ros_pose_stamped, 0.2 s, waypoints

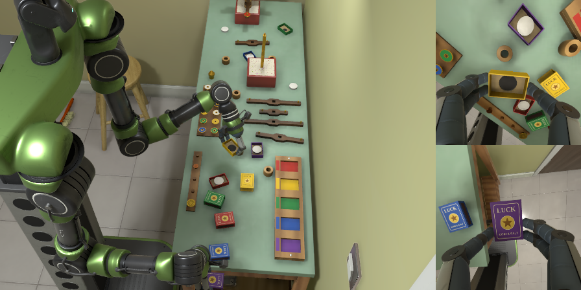R 397 -198 837, 18 0 -98, -1 -100 0, 43, tips 0 -30 145, 12 30 147, -12 30 146. L 447 325 848, 0 1 -100, 65 -76 -1, 58, tips 0 37 145, 12 -38 147, -12 -38 147. Base. Camera 477 -828 2259, -5 63 -77, 100 7 0
right_pose: {position: {x: 0.3974, y: -0.1976, z: 0.8366}, orientation: {x: 0.996, y: -0.007, z: 0.088, w: 0.000}}
right_gripper: {position: 0.0433}
right_thumb: {thumb_x: 0.0000, thumb_y: -0.0304, thumb_z: 0.1451}
right_index: {index_x: 0.0115, index_y: 0.0301, index_z: 0.1466}
right_middle: {middle_x: -0.0115, middle_y: 0.0299, middle_z: 0.1464}
left_pose: {position: {x: 0.4470, y: 0.3246, z: 0.8477}, orientation: {x: -0.938, y: -0.347, z: -0.001, w: 0.006}}
left_gripper: {position: 0.0585}
left_thumb: {thumb_x: 0.0000, thumb_y: 0.0373, thumb_z: 0.1450}
left_index: {index_x: 0.0115, index_y: -0.0382, index_z: 0.1466}
left_middle: {middle_x: -0.0115, middle_y: -0.0384, middle_z: 0.1469}
base: {forward: 0.0000, left: 0.0000, turn_left: 0.000}

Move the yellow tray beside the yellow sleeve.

right_pose: {position: {x: 0.3974, y: -0.1969, z: 0.8367}, orientation: {x: 0.996, y: -0.007, z: 0.088, w: 0.000}}
right_gripper: {position: 0.0285}
right_thumb: {thumb_x: 0.0000, thumb_y: -0.0214, thumb_z: 0.1427}
right_index: {index_x: 0.0115, index_y: 0.0229, index_z: 0.1454}
right_middle: {middle_x: -0.0115, middle_y: 0.0224, middle_z: 0.1454}
left_pose: {position: {x: 0.4704, y: 0.2321, z: 0.8390}, orientation: {x: -0.984, y: -0.179, z: 0.000, w: 0.002}}
left_gripper: {position: 0.0435}
left_thumb: {thumb_x: 0.0000, thumb_y: 0.0278, thumb_z: 0.1435}
left_index: {index_x: 0.0115, index_y: -0.0292, index_z: 0.1456}
left_middle: {middle_x: -0.0115, middle_y: -0.0295, middle_z: 0.1459}
base: {forward: 0.0002, left: -0.0006, turn_left: 0.000}
